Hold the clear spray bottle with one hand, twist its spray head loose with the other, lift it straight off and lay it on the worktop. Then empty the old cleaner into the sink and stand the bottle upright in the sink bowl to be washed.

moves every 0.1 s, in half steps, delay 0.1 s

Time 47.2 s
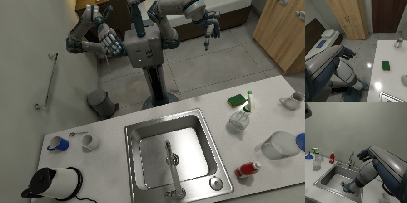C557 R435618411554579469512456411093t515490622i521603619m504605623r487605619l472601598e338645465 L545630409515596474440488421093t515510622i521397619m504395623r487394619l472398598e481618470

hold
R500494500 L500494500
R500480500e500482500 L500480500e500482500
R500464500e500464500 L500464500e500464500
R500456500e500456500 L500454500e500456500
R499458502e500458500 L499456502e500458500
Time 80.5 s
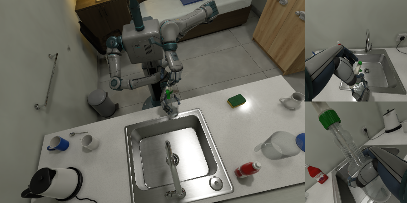C557 R493703367567532433431491428054t515512621i521584623m504579624r487594621l471589604e395706424 L486646371457587475449500586046t515483622i521422623m504422623r487422619l472421607e551629468

R503500505502466501500 L502502501498556499500
R501498504500464500500 L504502501500558500500e516538480
R501498502500464500500 L502500501500558500500
R501500502500464500500 L502502501501556498500
R501498504500464500500t495534492m501492498 L502502501501556498500
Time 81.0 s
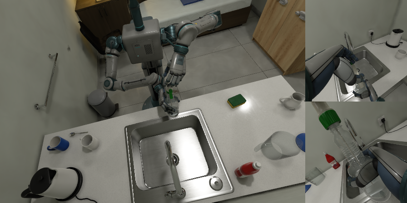C557 R495703369585532458459491409054t515512621i521584623m504579624r487594621l471589604e381708426 L487646372450586500500500600046t515483622i521422623m504422623r487422619l472420607e556639464

R499498504500464500500e463494506 L502502499500556500500
R499498502502464501500 L501502498500556500500
R499500502502466501500 L501502498500558500500
R499498502500466500500 L501500498498556499500
R499500504500468500500 L501500498498552499500e458506446
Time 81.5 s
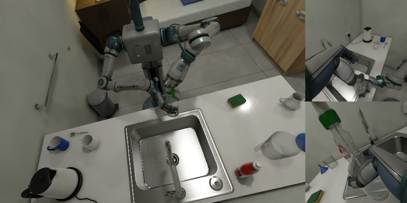C557 R496703371594532488491492401054t515512621i521584623m504579623r487594621l471589604e372705427 L488647373457586526551500586046t515483622i521422623m504422623r487422619l472420607e551642454

R498498501500474500500 L499500498501542498500
R498498499499482502500 L499502498501528498500
R498498499 L500500500500512500500
hold
hold
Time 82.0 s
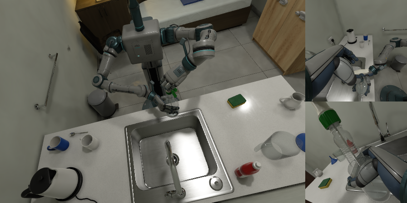C557 R495703372594532508511492401054t515512621i521584623m504579623r487594621l471589604e368696425 L488647372468587538576500565046t515483622i521422623m504422623r487422619l472420607e542643444

hold
R500498500500500500500
Rt496534492i499487500 L498502499t500499500r500501500l500501500
R499498502 L499514504i500501500
R499498504502500501500 L500528508500498500500t500497500i500502500m500502500r500502500l500502500
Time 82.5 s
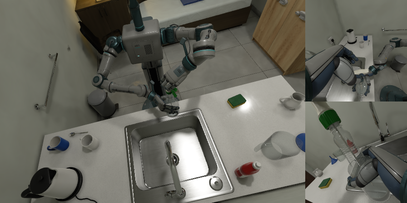C557 R496703372594532508511492401054t515512621i521584623m504579623r487594621l471589604e368696425 L488647372467587538576500565046t515483622i521422623m504422623r487422619l472420607e542643444

R501500504 L502538507t500493499i500504500r500502500
R501500504502500501500 L501542502t500497500i500503500m500503500r500503500l500502501
L500536500t500492499i500505500
L500528500t499498500m500503500r500503500l500510501
L499514502t499490500i500512499m500512500r500512500l500512501
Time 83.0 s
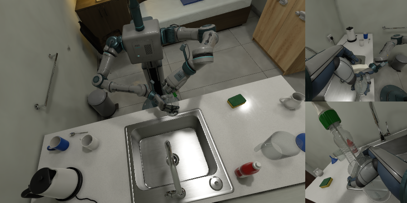C557 R496703373594532508511493401054t515512621i521584623m504579623r487594621l471589604e367696425 L488657373467587538575500566035t516476622i521428623m504426623r487425619l473423607e548647447

L499504502t500491501i500506500m500512500r500512500l500511500
Lt500495500i500505500m500505500r500505500l500502500
Lt500497500i500503500r500504500l500501500
L500500500t501492497i500505499m500504499r500504500l500504500
Lt502480491i500511497m501508497r500502500l500503500
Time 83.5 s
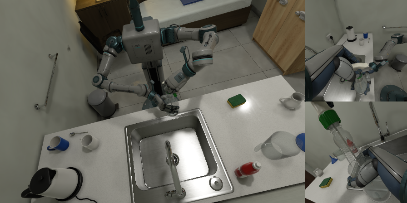C557 R496703373594532508511493401054t515512621i521584623m504579623r487594621l471589604e368696425 L488658374467587538575500566018t515468622i521436623m504434623r487436619l472434608e548647447

Lt503476489i500513496m501509497r500503500l500504500
Lt503475488i499514496m501509497
R500500500500506500500 L500498500500490500500t505465478i499522491m500514494l500501500
R500500500500514500500 L502498501500478500500t506463477i499524491m500515494
R500498500500522500500 L503498503500462500500t506462475i499526490m501517493r500503500l501505499e533506535
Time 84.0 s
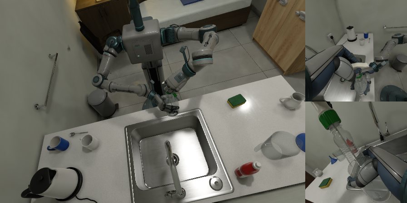C557 R495703373595532506509493401054t515512621i521584623m504579623r487594621l471589604e368697425 L488658373466587537573500568012t515464620i521438622m504436623r487440620l472438608e549647448

R501498498500530500500 L503498505500450500500t506462476
R501498498500534500500e531542509 L503498505499446502500m501518493r501508497
R501498498500536500500 L503498503499444502500t506462475r501508497l500501500
R499498496500536500500 L501498502500444500500r501506498l499499500
R499498496500536500500 L501498502500446500500
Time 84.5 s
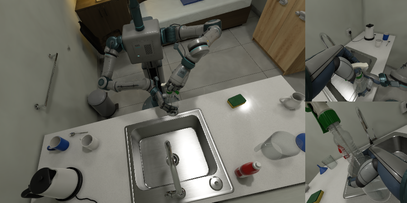C557 R495703371593532481483494402054t515512621i521584623m504579623r487594621l471589604e374706428 L488658373453586519538500593011t516464621i521438622m504437623r487443619l473442607e558648459

R499500498500534500500e540514497 L501498502500446500500
R499498498500534500500 L501498504500444500500
R497500497500536500500 L501498504500444500500
R497500495498536499500 L501498504499444502500e494478513
R497500495501534498500 L499500502501444502500
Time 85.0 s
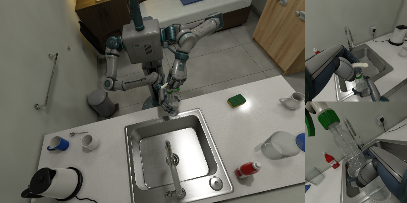C557 R494703369582533452452493413054t515512621i521584623m504579623r487594621l471589604e384708426 L488658373451587493487500599011t516464621i521438622m504436623r487442620l472440607e560643468

R497498497501536498500 L499500502502444501500
R497498497500536500500e554490493 L497498503502446501500
R497498497501534498500 L497498503502444501500
R498500499501534498500 L499500504499444502500e459450492
R496498499501536498500 L497500503499444502500
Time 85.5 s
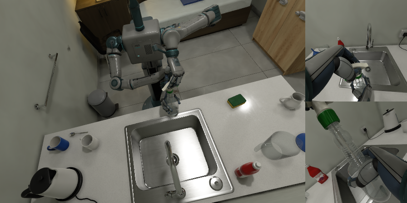C557 R493703367562532429427493432054t515512621i521584623m504579623r487594621l471589604e398706424 L489658373460587470440500580011t516464621i522439622m504437623r487443620l472440607e554632469

R497498497501536498500t498534492l506490502 L499498502499444502500
R497498497500534500500 L498496501499444502500
R496498499500534500500e556472502 L497496503501444502500e424444490
R496500501502534499500 L495496503502446501500
R498500501502528499500 L496498501502456501500e416452502
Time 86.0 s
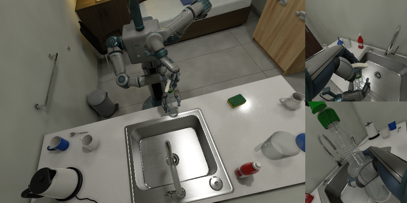C557 R491702366536532412409492460054t515512621i521584623m504579623r487594621l471589604e413698423 L489657373481587454408500539011t516464621i522439622m504437623r488443620l472440607e537617467

R498498499501520498500 L498498501500468500500t505462476m501517492r500503499l501499500e418454517
R498498499501512498500 L499494502499482502500
L499490502e478488510
L500490500e492496506
L500492500
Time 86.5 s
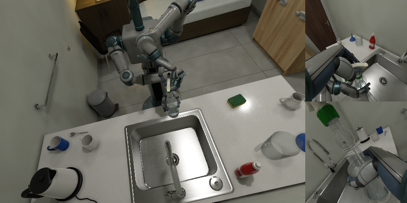C557 R490703366522532408403494475054t516513621i521584623m504579623r487594621l471589604e420693423 L489656373493587450401500514011t516464621i521438623m503437623r487444619l473440607e521608469

L500494500
hold
hold
hold
hold
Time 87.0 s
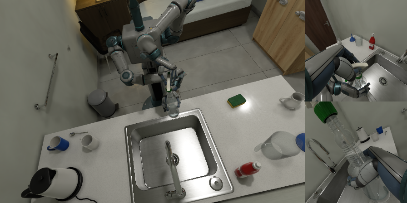C557 R490703366522532408403494475054t516513621i521584623m504579623r487594621l471589604e420693423 L489655373493587451401500514011t516464621i521438623m503437623r487444619l473440607e521608470

hold
R501500502
Lt503462477m502517492r501502499
hold
hold
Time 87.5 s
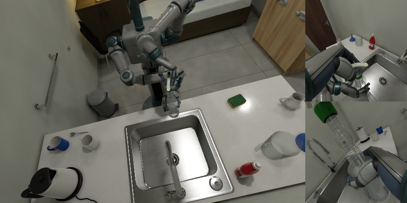C557 R490703366522532408403494475054t516513621i521584623m504579623r487594621l471589604e420693423 L489655373492587451401500515011t516464621i521438623m503437623r487444619l473440607e521608470

L499488502r500504498
L499472502
L499452502500508500500
L499438502500516500500t503462476r501505498e519504508
L502424501500522500500e527506506
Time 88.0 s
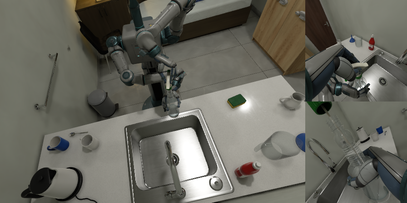C557 R490703366522532408403494475054t516513621i521584623m504579623r487594621l471589604e420693423 L489649373491587451401500517011t516464621i522438622m505437623r487444619l473440607e521607471

L504420499500526500500e527508506
L502418501498528499500e525508505
Rt495534492 L502416501498528499500e520508502
L500416500500528500500e519510493
L500418500500528500500e518516480
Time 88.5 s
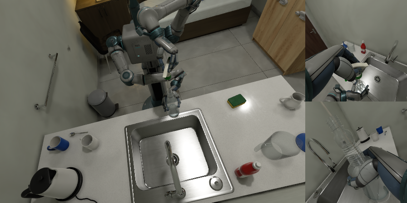C557 R490703366522532408403494475054t516513621i521584623m504579623r487594621l471589604e420693423 L489627373480587454408500540011t516464621i522439622m505437623r488444619l473440607e527609472

L502420499498528499500e510514480
L502420499500528500500e499506483
L500418500500528500500e486500483
L499418502498528499500e478498483
L499430502498524499500e476498482
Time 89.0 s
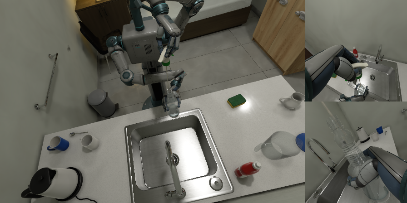C557 R490703366522532408403494475054t516513621i521584623m504579623r487594621l471589604e420693423 L489603373468587462424500565011t516464621i522439622m505437623r488444619l473440607e526611466

R499498498500498500500 L502450499501520498500
R488496478500490500500 L517492492509518492500
R474494455502482501500 L534530489515518484500
R459490434502474501500 L551560484520522475500
R452488421500468500500e413542497 L560574480526526470500
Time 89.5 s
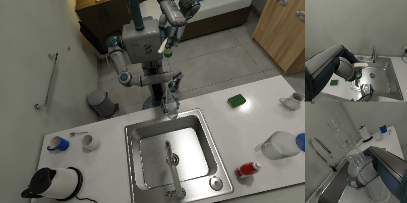C557 R488702361528532410405493468054t516513621i521584623m504579623r487594621l471589604e415696423 L493597372468591474436500577011t516464621i522439622m505437623r488444619l473440607e524612463

R448488414500466500500e410536502 L567580478529528467500
R447488411500464500500e413524503 L567580478529530465500
R447490411499464504500e417512505 L566580480529530465500
R447494411497466510500e432504505 L566582482529530465500t502463477m500518491
R448494414494470515500e445496502 L566586482529530465500
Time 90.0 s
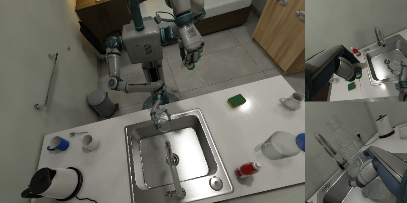C557 R475699339554533423420492441054t516513621i521584623m504579623r487594621l471589604e392704423 L511619368494600504459494591011t516464621i522439622m505437623r488444619l473440607e531619456

R452500417492474521500e458490500 L568592483529530467500
R456504422491476524500e471486498 L568600483529528467500
R460506430488480526500 L568602483526528468500
R464508437486484527500 L563602483526526470500
R465508442485486529500 L560606487523524471500
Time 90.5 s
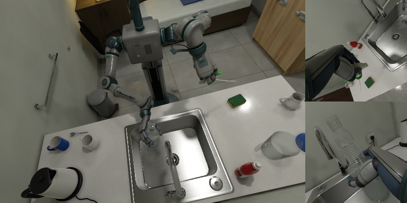C557 R463700316564539434441471425054t516513621i521584623m504579623r487594621l471589604e382701422 L533647363532590528483476596011t516464621i521439622m504437623r488444619l473440607e539632449

R468510445486488531500 L558610486523524473500
R470512447486488531500 L556610487520522475500e528548490
R472510448485488531500 L554610487519520477500e526552489
R473510450485490529500 L553610489519520478500e524548490
R478508456486492525500 L553612489519520478500e519546491
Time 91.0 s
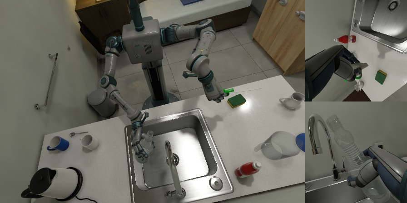C557 R455704302561547436460449424054t516513621i521584623m504579623r487594621l471589604e384697421 L548674360557574535494461592011t516464621i521439622m504437623r488444619l473440607e545642447

R482506468490494520500 L553612489517518478500e514546489
R489502482494496513500 L553614491517518478500e510546488
L548610491516518480500e505544489
L536600492511514484500e501538488
L523590494507510490500e499534489
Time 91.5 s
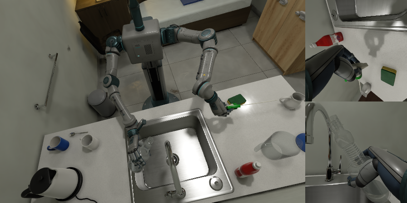C557 R451706295557551436472438426054t516513621i521584623m504579623r487594621l471589604e389695419 L563704357576555535500446584011t516464621i521439622m504437623r488444619l473440607e548654444

R499498502 L511580499e499530489
L504574501e498526491
L502560501e498520493
L500546500e497516495
L500524500e501514498
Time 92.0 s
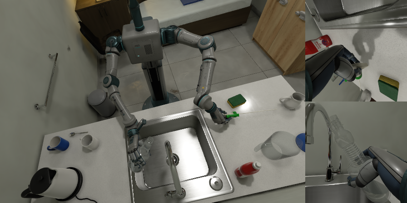C557 R451706295557551435472438426054t516513621i521584623m504579623r487594621l471589604e389695419 L566726357580550533501443582011t516464621i521439622m504437623r488444619l473440607e547662441

Le500502500
hold
hold
Lt502463478i498526490m501519491r500503499
hold
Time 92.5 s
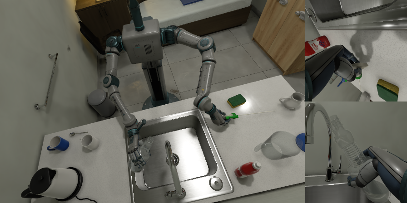C557 R451706295557551435472438426054t516513621i521584623m504579623r487594621l471589604e389695419 L566729357580550533502443582011t516464621i521439622m504437623r488444619l473440607e547663440

L500502500
L499506502
L499510502
L500512500
L500512500
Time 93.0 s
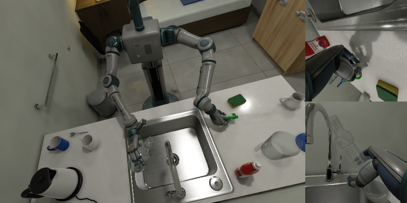C557 R451706295557551435472438426054t516513621i521584623m504579623r487594621l471589604e389695419 L566730357580550533502443582011t516465621i522439622m502438623r487444619l473440607e547663440

L500512500
L500508500t500479491i498513496m502510496r500501500
Lt500499500i500499500m500499500r500499500
Lt500502500i500498500m500498500r500498500l500498500
Lt500504500i501496501m499496500r500496500l500495500
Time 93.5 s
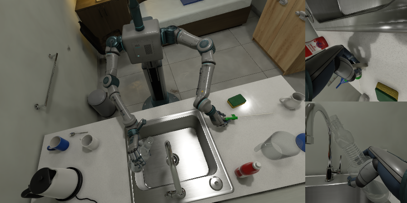C557 R451706295557551435472438426054t516513621i521584623m504579623r487594621l471589604e389695419 L566733357580550533502443582013t515466621i521438623m502437623r487444619l473440607e547664440

Lt500511499i501490500m500491499r500487500l500489500
Lt500513500i500489500m501488500
Lt500509501i499493500m502494500r500489500
Lt500503501i499498499r500494500
Ll499496500
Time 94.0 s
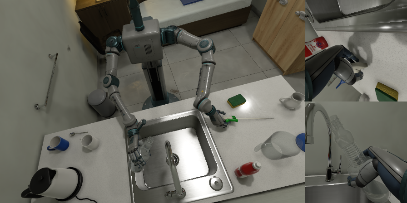C557 R451706295557551435472439426054t516513621i521584623m504579623r487594621l471589604e389695419 L566733357580550533502443582037t515478622i522427624m503425623r487430619l473429607e547664440

Lt500499500
L496496499t500501500i500499500m500499500r500498500l499496500
L488490497t500501500l500498500
L479484494t500503500i500497500m500498500r500497500l500498500
L472480490l500498500
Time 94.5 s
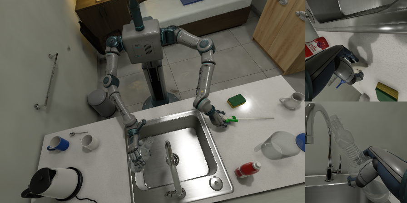C557 R451706295557551435472438426054t516513621i521584623m504579623r487594621l471589604e389695419 L565732356580550533502443582038t515479622i521426623m504426623r487426619l472424607e546664439

R499498502496500505500 L468466488t500504500i500496500m500496500r500496500l500496499e486492490
R502498501492498514500 L468444488e488484492
R502498501487498523500 L474424490t500504500i500496500m500495500r500496500l500496499e488474497
R503498503483496530500 L479402492t500503500e489464501
R501498504479496535500 L479396494499498504500t500504500i500496500m500497500r500496500l500496499e491464503
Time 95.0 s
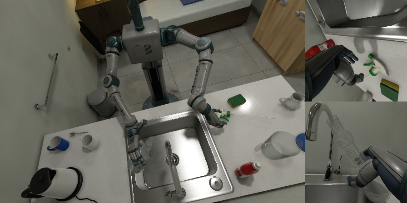C557 R451706295552553433478432430054t516513621i521584623m504579623r487594621l471589604e390695419 L557719353580550533502443582047t515483622i521422623m504421623r487421619l472419607e543660437

R501498502477496537500 L475398493494494513500e489464503
R503500503478496537500 L469414491491490522500t500503500i500497500m500498500e487470502
R504498501479496535500 L467436490487486530500
R500498500479496535500 L465458490484486533500t500501500
R499502498478498537500 L467468490483484535500
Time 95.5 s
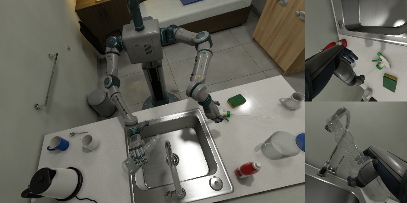C557 R451705295537553424506417445054t516513621i521584623m504579623r487594621l471588604e390697420 L549696351569564534504449586055t515488622i521417623m504417623r487417619l472416606e540651438

R495500496477498537500 L469476491483484535500r500499500l500499500
R495500496477498537500 L469476491483484535500
R497500497479498535500 L471476493484484533500t500501500m500499500
R500498500478500537500 L469476493483484535500
R503498503478500537500 L469478493483486535500i500499500e516504511
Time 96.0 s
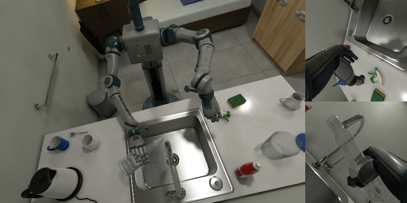C557 R450706294521547414536415463054t516513621i521584623m504579623r487594621l471588604e391696420 L540689348540587531504465594056t515488622i521417623m504417623r487416619l472415606e541648440

R505502504478500537500t503546484i499472497m500479495l501498501 L471480493483486535500e519508512
R509502505478500537500 L471480493483484535500
R514502508479500535500 L469480493483484535500
R516500511479500535500t502546483i500473496m501479494 L469478493483486535500t500501500m501499500r500499500l500499500
R519502514479500535500 L470480495483486535500
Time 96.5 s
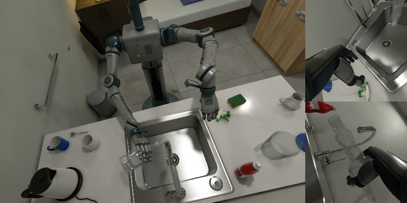C557 R451706295507533406564426479050t518513621i520581623m503577624r487594621l470588605e391695419 L530684345506598519499481598057t515489622i522416623m503416623r487416619l472415606e545649443

R520502516479502535500 L471480493483484535500m500499500
R522504517478502537500t501546482i499475496m501478494 L469480493483484535500
R526502518479502535500 L469480493483486535500i499499500r500499500
R530504519479502535500 L468482495484486533500e523520515
R528504519480502532500 L472486496486486531500i500499500e521520515
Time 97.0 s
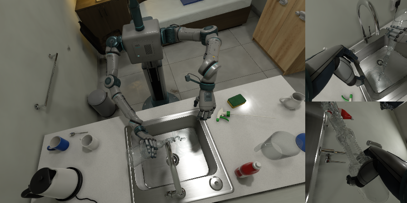C557 R457706299497514401585449491048t520514622i521579623m504577624r487594621l470588605e391697420 L520678342472596503489494599059t515489622i521416623m504415623r487415619l472414605e551651449

R523502515484502525500 L476488495488488528500
R516502511491502516500e507516506 L485492495493492517500
Re503512505 L492496500498498508500
hold
hold
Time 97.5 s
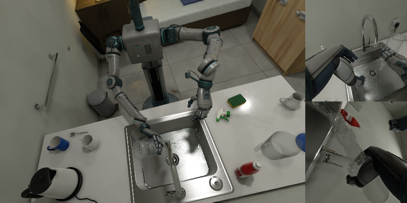C557 R462706302494501400594466494048t520514622i521579623m504576624r487594621l470588605e392701422 L514675341454588491481500598059t515489622i521415623m504415623r487415619l472414605e555654451

hold
hold
hold
hold
hold
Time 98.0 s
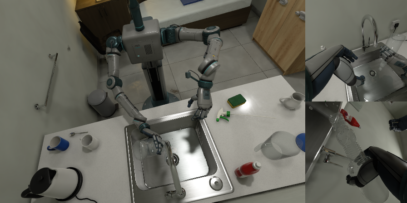C557 R462706302494501400594466494048t520514622i521579623m504576624r487594621l470588605e392701422 L514675341454588492481500598059t515489622i521415623m504415623r487415619l472414605e555654451

hold
hold
hold
hold
hold
